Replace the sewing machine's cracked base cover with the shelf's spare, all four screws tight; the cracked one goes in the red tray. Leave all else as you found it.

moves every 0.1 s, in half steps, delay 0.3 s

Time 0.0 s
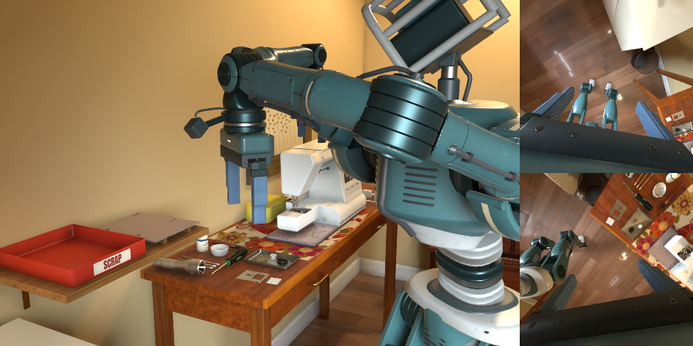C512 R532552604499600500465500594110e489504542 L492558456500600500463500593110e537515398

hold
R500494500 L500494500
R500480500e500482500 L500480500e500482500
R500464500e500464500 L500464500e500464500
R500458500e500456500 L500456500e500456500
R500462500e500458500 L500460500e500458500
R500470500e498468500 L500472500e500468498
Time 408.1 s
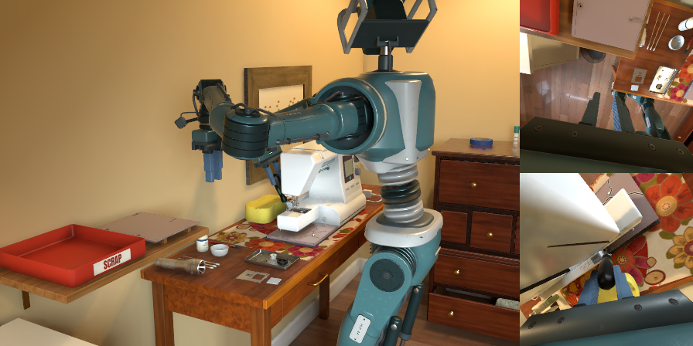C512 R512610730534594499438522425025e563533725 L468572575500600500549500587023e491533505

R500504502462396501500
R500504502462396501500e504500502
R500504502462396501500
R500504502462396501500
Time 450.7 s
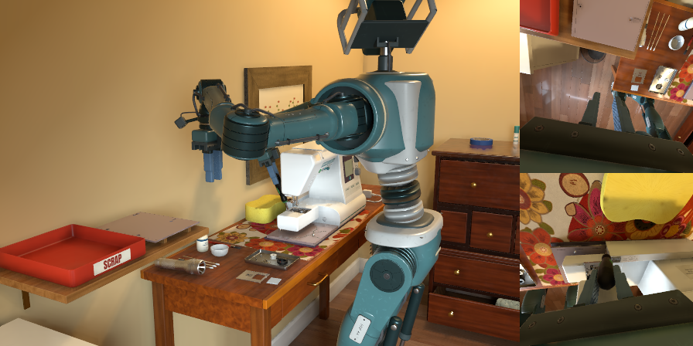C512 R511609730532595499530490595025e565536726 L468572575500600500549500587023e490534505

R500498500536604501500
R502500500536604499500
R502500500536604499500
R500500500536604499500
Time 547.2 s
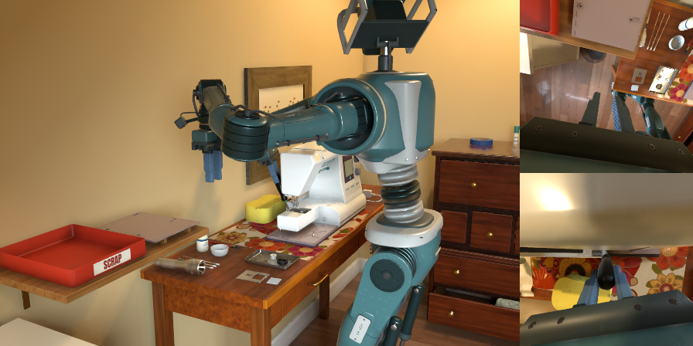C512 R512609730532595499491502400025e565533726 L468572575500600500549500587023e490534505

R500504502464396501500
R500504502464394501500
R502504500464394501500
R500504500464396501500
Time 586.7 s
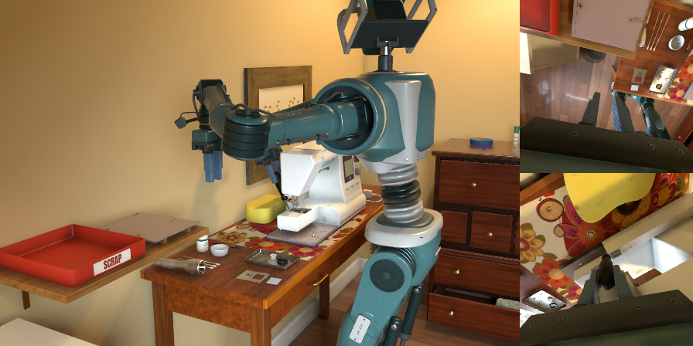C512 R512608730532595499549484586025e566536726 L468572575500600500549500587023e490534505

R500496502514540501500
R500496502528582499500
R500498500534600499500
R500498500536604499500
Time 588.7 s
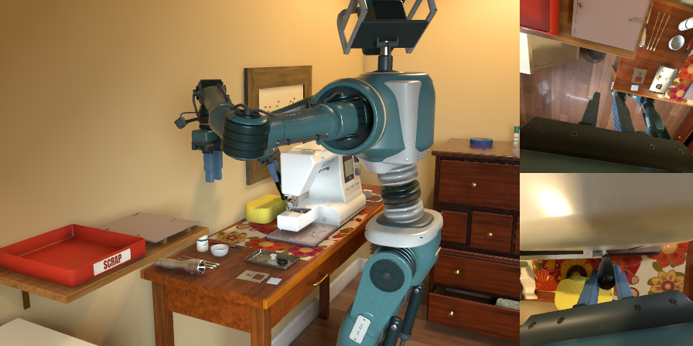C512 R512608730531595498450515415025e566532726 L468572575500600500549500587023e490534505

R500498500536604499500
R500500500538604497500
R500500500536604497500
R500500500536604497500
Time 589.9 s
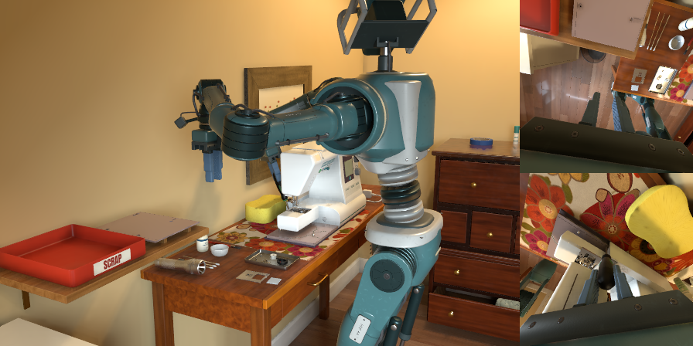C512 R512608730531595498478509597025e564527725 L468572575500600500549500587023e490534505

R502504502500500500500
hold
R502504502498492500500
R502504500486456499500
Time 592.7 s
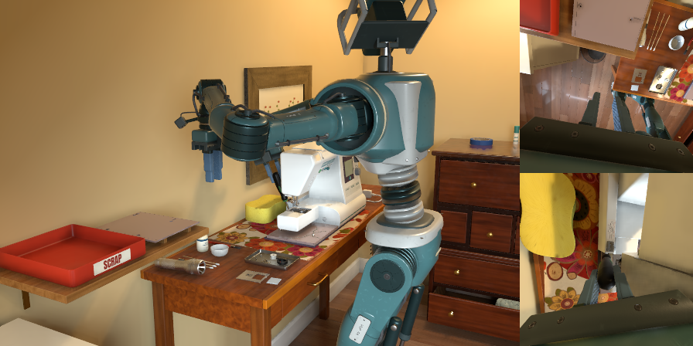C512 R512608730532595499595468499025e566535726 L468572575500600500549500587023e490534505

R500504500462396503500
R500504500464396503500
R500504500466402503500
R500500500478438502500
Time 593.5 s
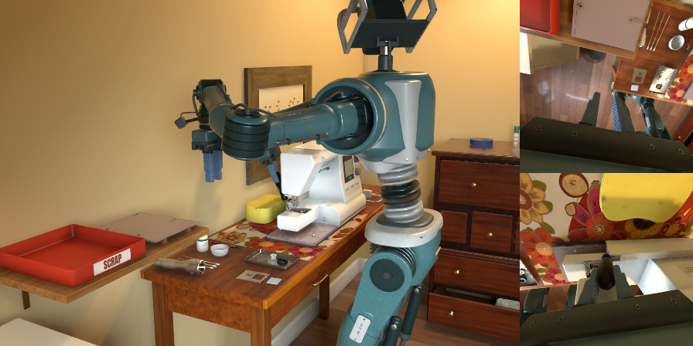C512 R512608730532595499526493596025e566536726 L468572575500600500549500587023e490534505

R500498500536604497500
R500500500536604497500
R500500500536604499500
R502498500536604499500
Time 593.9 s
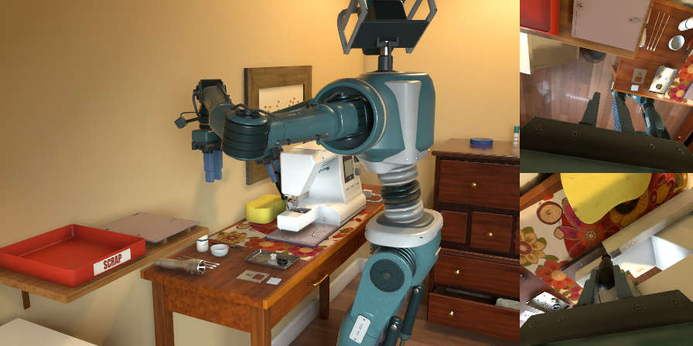C512 R512608730532595498575476562025e566535726 L468572575500600500549500587023e490534505

R502498500536604499500
R500500500536604499500
R500500500536604499500e500492500
R500498500536604499500
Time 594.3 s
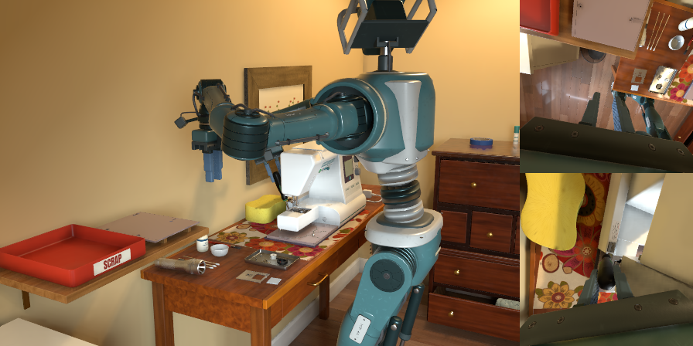C512 R512608730532595498594468484025e566534726 L468572575500600500549500587023e490534505

R502498500536604499500
R500500500536604499500
R500500500536604497500
R500500500536604497500e496492498
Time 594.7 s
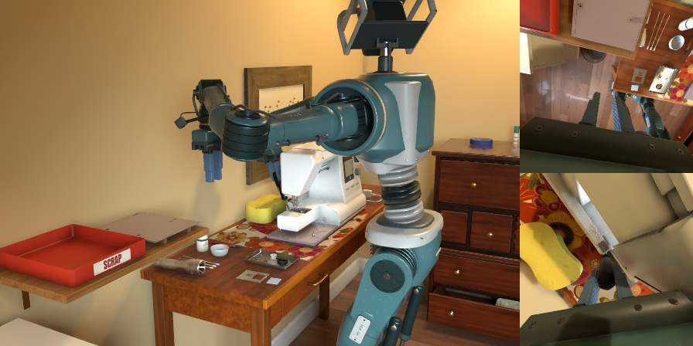C512 R512608730531595499552482417025e566533726 L468572575500600500549500587023e490534505

R502500500536602499500
R500500500536602499500
R500500500536604497500
R500500500536604497500e494488497 Le498500500
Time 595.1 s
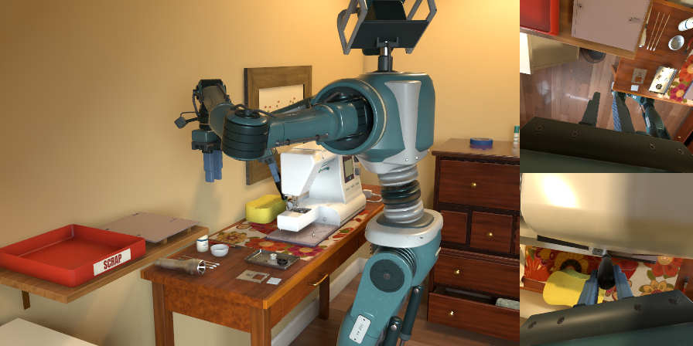C512 R512608730531595498467509406025e566532726 L468572575500600500549500587023e490534505

R500500500536604497500
R500498500538604497500
R500498500538604497500
R500500500536602499500
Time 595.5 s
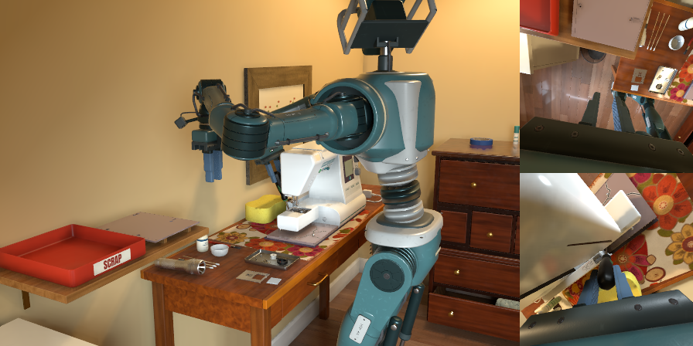C512 R512608730531595498416527452025e565531726 L468572575500600500549500587023e490534505

R500500500536602499500
R500498500536604497500
R500498502536604497500
R500500502536604497500e495486494
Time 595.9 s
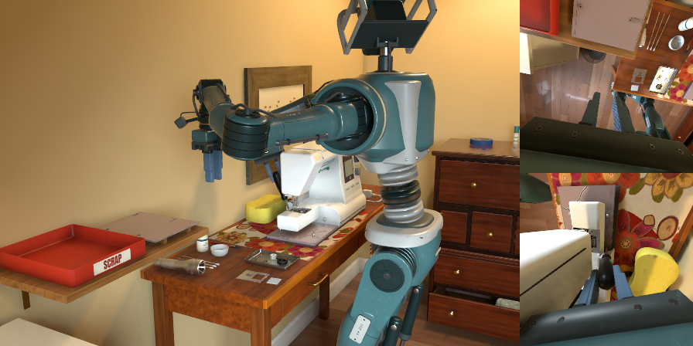C512 R512608730531595498414529542025e565529726 L468572575500600500549500587023e490534505

R502500502534598497500
R502504500522560498500
R502506500510520499500
hold
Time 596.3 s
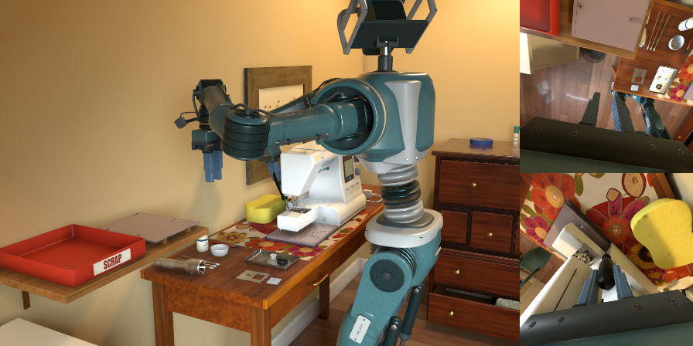C512 R512608730532595498470512595025e564527725 L468572575500600500549500587023e490534505

R502504502
hold
hold
R500504500
R500506500498492500500
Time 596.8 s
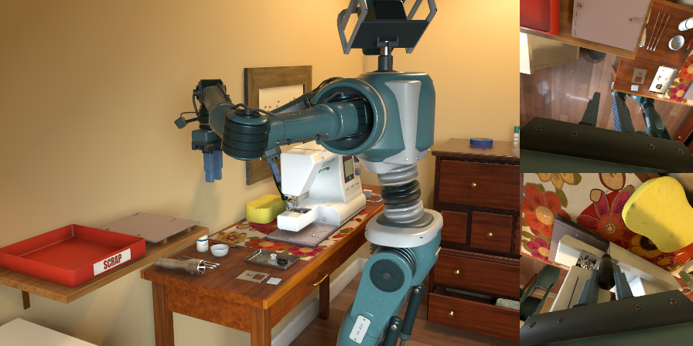C512 R512608730532595498479509597025e563527725 L468572575500600500549500587023e490534505

R500506500486456499500
R500506500472418501500
R502506500464398501500
R502504500462394503500
R502504500464394503500
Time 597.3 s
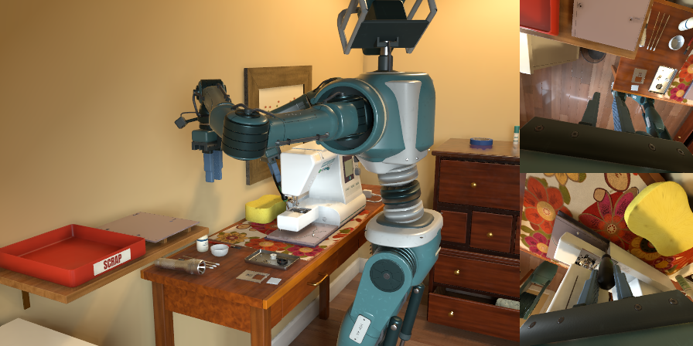C512 R512608730532595499458515590025e563528724 L468572575500600500549500587023e490534505

R502504500464394501500
R502506500462394501500
R502504502462396501500
R502504500464396501500
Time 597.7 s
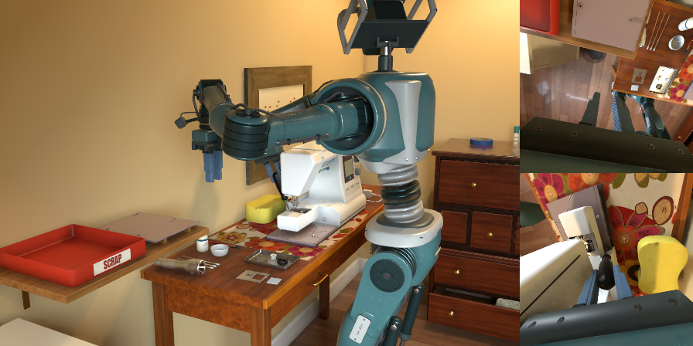C512 R512608730532595499413530538025e564529725 L468572575500600500549500587023e490534505

R502504500462396501500e504504502
R502506502462394501500
R502506500462394501500
R502506500464396501500
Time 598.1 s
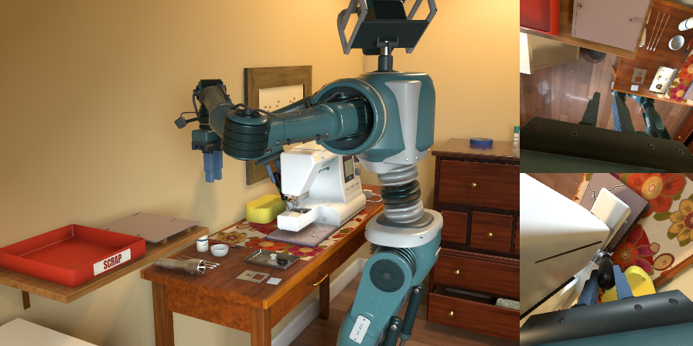C512 R512608730532595499414529458025e565531726 L468572575500600500549500587023e490534505

R502504500464400503500
R502502502472424503500
R502498500482450502500
R500494500486462501500
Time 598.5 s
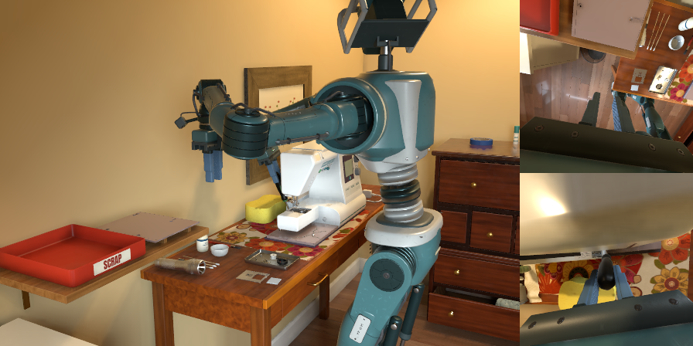C512 R512608730532595499480506402025e565533726 L468572575500600500549500587023e491533505

R498492500488466499500
R498494500494480501500
R498498500498494500500
hold
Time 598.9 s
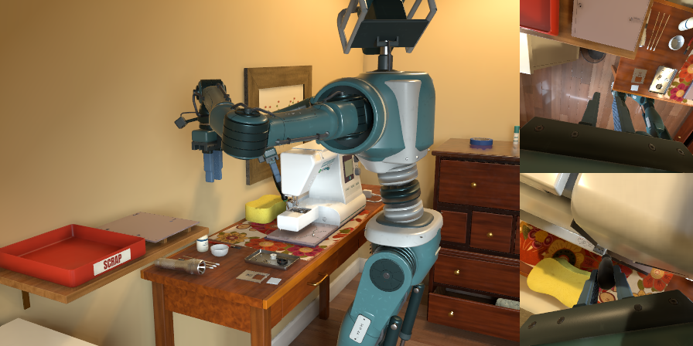C512 R512608730532595498519492402025e566533726 L468572575500600500549500587023e491533505

hold
R488494495502502496500
R473488490503504492500
R462488483503506488500
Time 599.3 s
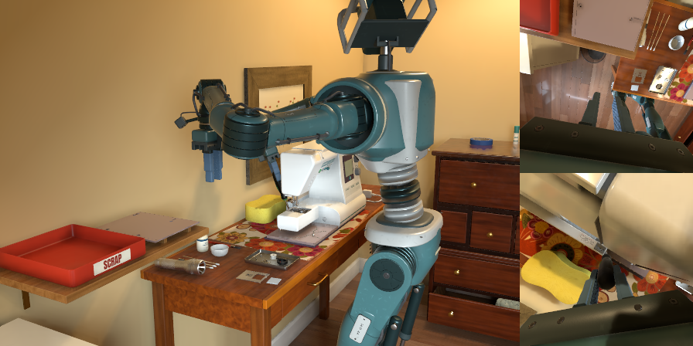C512 R512607730532595498525490404025e566533726 L468572575500600500549500587023e491533505

R458492476505506488500
R453488466505502491500
R450484458506498495500
R448482455506498497500
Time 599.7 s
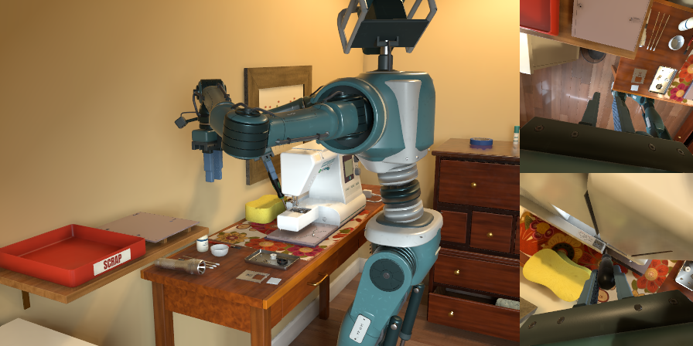C512 R506605728538592499520490403025e555534719 L468572575500600500549500587023e491533505

R450482454508500497500
R450482454508502497500
R453480452508498499500
R471472442500480504500
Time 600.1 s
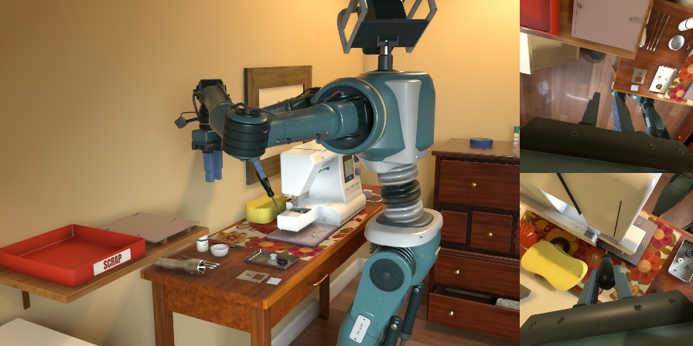C512 R495602719542591503520494402025e543535707 L468572575500600500549500587023e491533505

R490462435493458509500
R503454425491448513500e525438534
R509450417493446515500e525440528
R516452416495448512500e524450522
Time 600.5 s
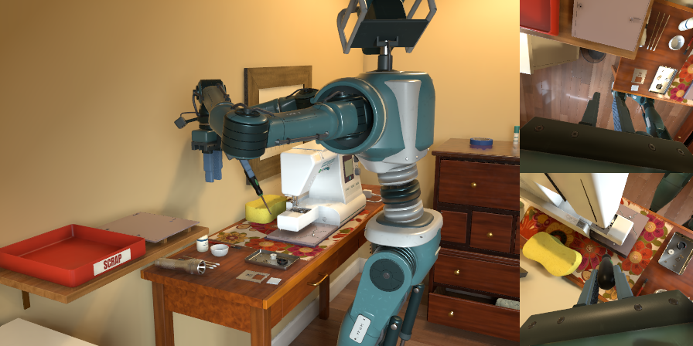C512 R487598709541591508526497403025e538534700 L467572575500600500549500587023e491533505

R525458417495450511500
R546470428493452509500
R565482438491456507500
R577488443490458505500
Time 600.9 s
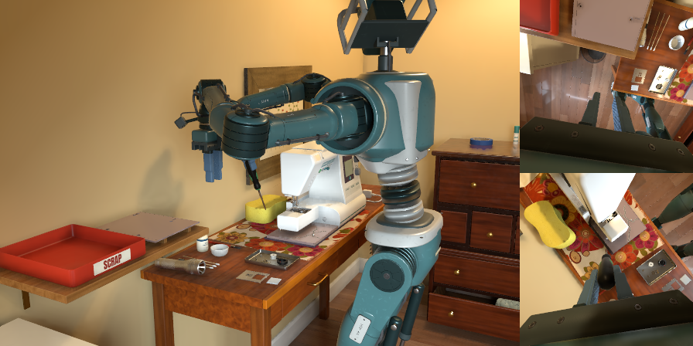C512 R490586689525595519566498425025e544519707 L468572575500600500549500587023e490533505

R579490445490458505500
R579490445492456505500
R581492444494456505500
R581494442494456505500e519484510
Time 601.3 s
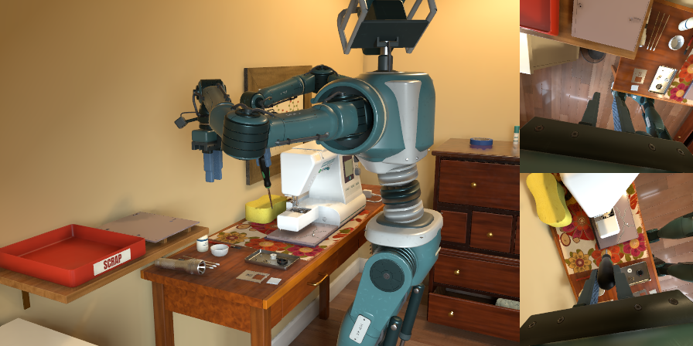C512 R504583675512597520587499451025e552515714 L468572575500600500549500587023e490533505

R579494445496456504500
R553496463498470502500
R521498486498488500500
hold
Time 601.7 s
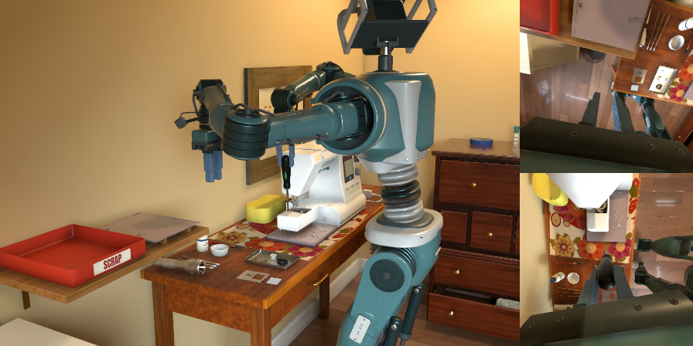C512 R519581664503598519598502478025e556513717 L468572575500600500549500587023e490534505

hold
hold
hold
B497499500
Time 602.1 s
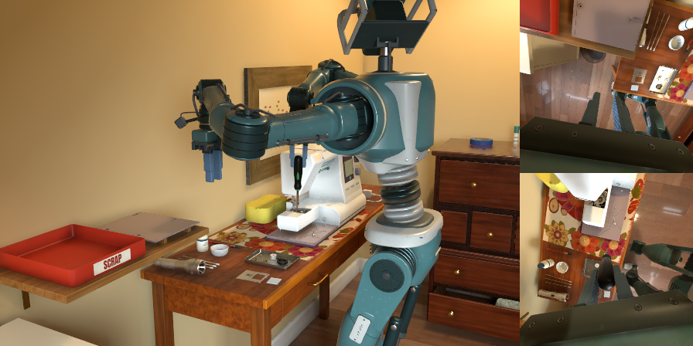C512 R526581660499598518600502492025e557512717 L468572575500600500549500587023e490534505

B487496500
B472492499
R506498497500500502500 B458488499
B452486499
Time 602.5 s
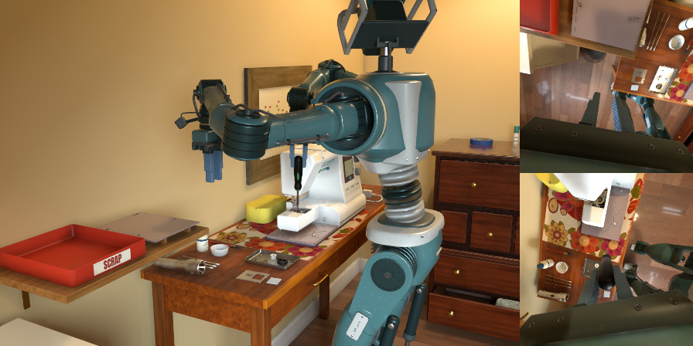C512 R528581660499598518600502492025e559512716 L469572574500600500549500587023e493534505

B453486499
B462489499
B476493500
R496500500 B491497500
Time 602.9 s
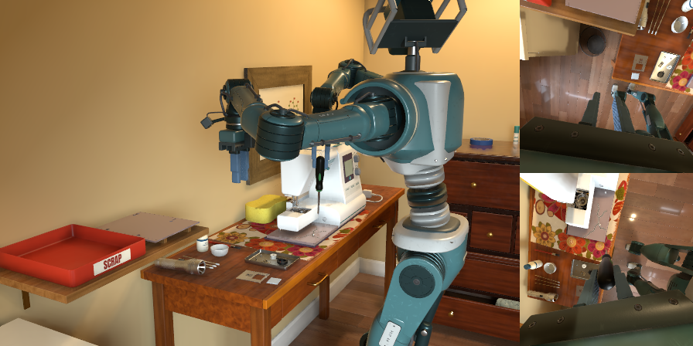C512 R548581655498598518600503492025e579512712 L490572570500600500550500587023e512534501

B497496500
B495491500
B490484500
B485478499
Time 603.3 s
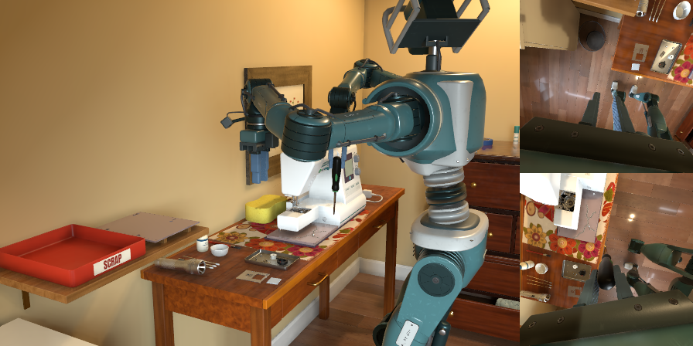C512 R555581653499598518600503491025e586512711 L496572569500600500550500587023e519534499

B481473499
B478470499
B476467500
B475466500
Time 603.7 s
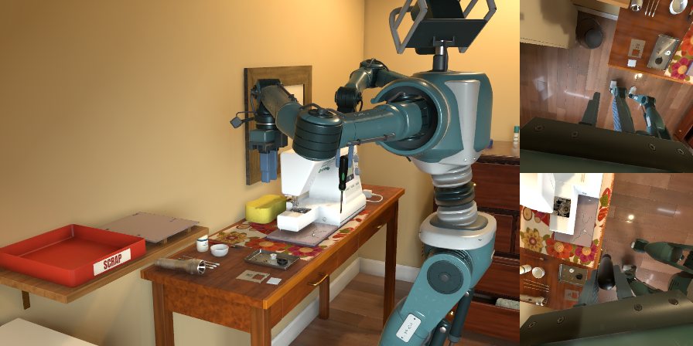C512 R565581658499598518600503491025e596512715 L506572574500600500550500587023e528534504

B475465499
B476466499
B477467499
B479470500
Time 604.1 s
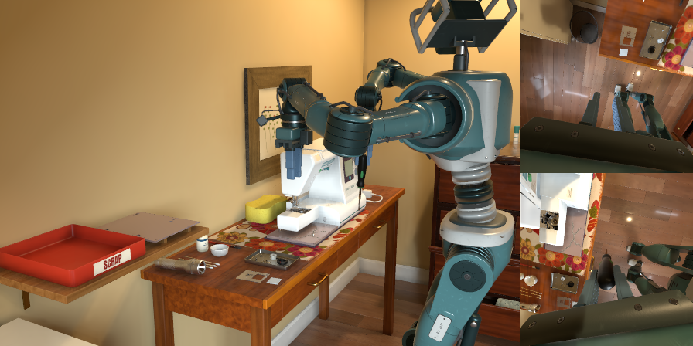C512 R582581666499598518600503491025e613512723 L522572581500600500550500587023e545534512

B482474500
B485478500
B489484499
B493490499
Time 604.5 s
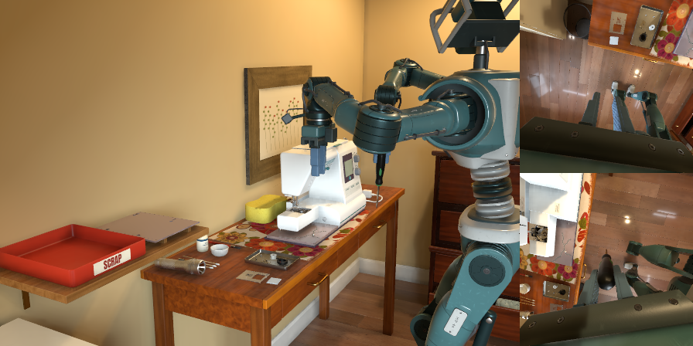C512 R597581673499598518600503491025e627512730 L537572588500600500550500587023e559534519

B497496500
hold
hold
hold
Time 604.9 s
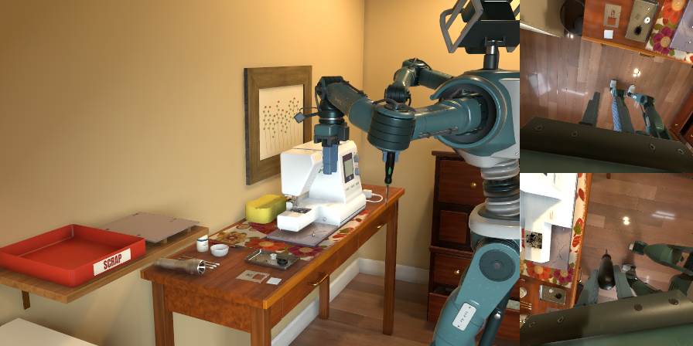C512 R602581676499598518600503491025e633512732 L543572591500600500550500586023e565534522

hold
R481506512499544512500
R460512524496586524500
R451516531495602529500
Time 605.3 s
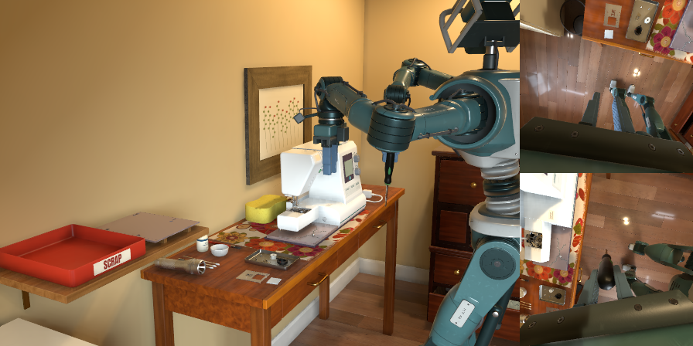C512 R602581675499598518600503491025e633512732 L542572591500600500550500586023e564534521

R451516531495604529500
R452516528491604529500e507508507
R452516528489602529500
R452516528488600527500
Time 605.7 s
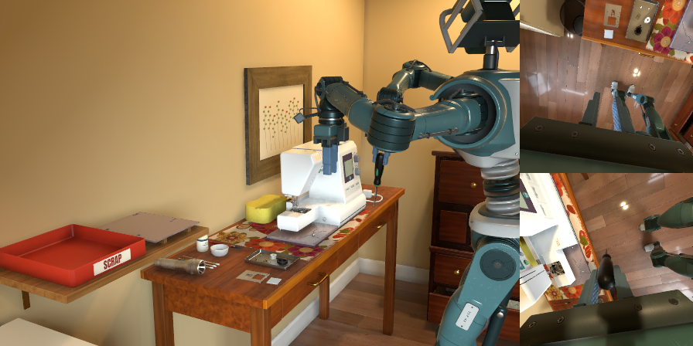C512 R592584681492598517567518428025e634514734 L542572591500600500550500586023e565534521

R452516528486600527500
R450516529485602530500
R452518528482600528500e500518504
R459520530480598528500
